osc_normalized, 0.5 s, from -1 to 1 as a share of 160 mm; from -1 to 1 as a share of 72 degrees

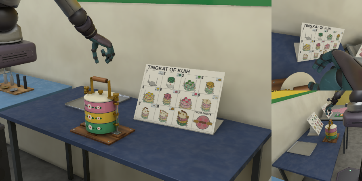R 378 -239 345, 7 15 -99, 86 -52 -2, 31, tips 15 24 125, 23 70 126, 6 70 126, -10 40 66, -21 39 60. Base. Camera -696 -1260 659, 76 58 -30, 61 -79 -1

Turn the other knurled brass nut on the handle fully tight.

[-0.037, -0.230, -0.006, -0.005, -0.005, 0.453, 0.36, 0.000, 0.000, 0.000, 0.000, 0.000, 0.000, 0.000, 0.000, 0.000, 0.000, 0.000, 0.000, 0.000, 0.000, 0.000, 0.000, 0.000, 0.000]
